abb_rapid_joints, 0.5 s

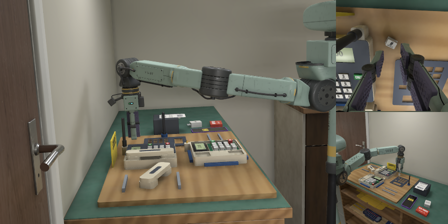R joints -18 101 89 61 81 97 -45, 853 -143 77, -2 0 -100, 3 -100 0, 28. Torso joints 595. Base. Camera 745 1412 436, -1 -98 -18, -100 2 -5
MoveAbsJ [-18.2,100.6,89.0,61.0,80.5,96.6,-45.3], vmax, fine, tool0;
g_MoveTo 28.0;
Set_torso [595.2];
Set_base [0.0,0.0,0.0];

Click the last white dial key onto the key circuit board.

MoveAbsJ [-17.0,100.1,89.5,58.9,81.5,95.9,-42.5], vmax, fine, tool0;
